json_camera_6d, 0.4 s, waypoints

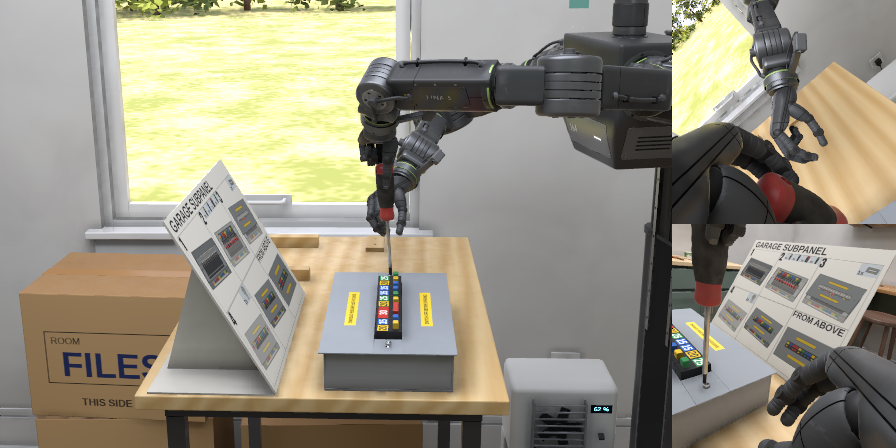R 107 10 1794, 12 93 -34, -90 -4 -44, 18, tips 13 24 104, 20 54 105, 5 55 105, -8 34 56, -18 33 50. L 87 -77 1631, 2 96 27, 1 27 -96, 26, tips 12 -20 104, 20 -58 105, 5 -58 105, -8 -36 47, -18 -35 43. Base. Camera 619, -1 -96 -27
{"right": {"position": [0.107, 0.010, 1.794], "rotation": [0.427, -0.358, -0.831, -0.896, -0.042, -0.442], "gripper": 0.018, "thumb": [0.013, 0.024, 0.104], "index": [0.020, 0.054, 0.105], "middle": [0.005, 0.055, 0.105], "ring": [-0.008, 0.034, 0.056], "little": [-0.018, 0.033, 0.050]}, "left": {"position": [0.087, -0.077, 1.631], "rotation": [1.000, -0.019, 0.010, 0.015, 0.269, -0.963], "gripper": 0.026, "thumb": [0.012, -0.020, 0.104], "index": [0.020, -0.058, 0.105], "middle": [0.005, -0.058, 0.105], "ring": [-0.008, -0.036, 0.047], "little": [-0.018, -0.035, 0.043]}, "base": [0.000, 0.000, 0.000]}

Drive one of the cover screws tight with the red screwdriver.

{"right": {"position": [0.106, 0.011, 1.794], "rotation": [0.426, -0.358, -0.831, -0.896, -0.041, -0.442], "gripper": 0.018, "thumb": [0.013, 0.024, 0.104], "index": [0.020, 0.054, 0.105], "middle": [0.005, 0.055, 0.105], "ring": [-0.008, 0.034, 0.056], "little": [-0.018, 0.033, 0.050]}, "left": {"position": [0.085, -0.090, 1.625], "rotation": [0.965, -0.089, 0.246, 0.260, 0.255, -0.931], "gripper": 0.011, "thumb": [0.014, -0.040, 0.098], "index": [0.019, -0.050, 0.104], "middle": [0.005, -0.047, 0.101], "ring": [-0.009, -0.036, 0.047], "little": [-0.017, -0.034, 0.043]}, "base": [0.000, 0.000, 0.000]}
